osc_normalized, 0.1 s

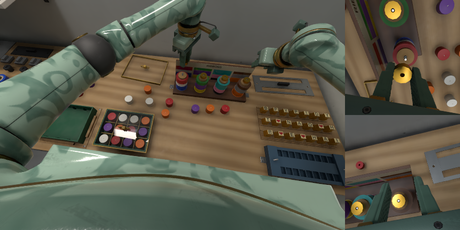R 567 -273 177, 57 1 -82, 1 -100 -1, 37. L 555 19 171, 0 0 -100, -89 45 0, 26. Base. Camera 121 8 568, 43 6 -90, 14 -99 0

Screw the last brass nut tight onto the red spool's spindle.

[0.000, 0.000, 0.000, 0.000, 0.000, 0.000, 0.33, 0.003, -0.001, -0.001, -0.002, -0.003, 0.005, 0.64, 0.000, 0.000, 0.000]
